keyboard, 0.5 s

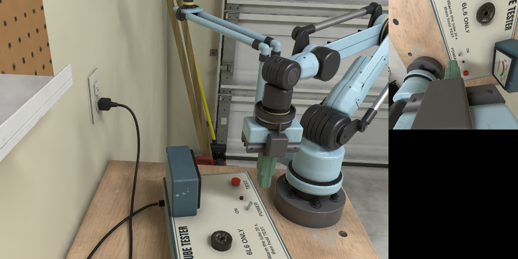R 148 407 566, -1 100 0, -100 -1 -9, 0. Camera 555, 2 47 88, 100 -4 0

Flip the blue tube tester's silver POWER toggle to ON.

> d7 f17 s1 q3
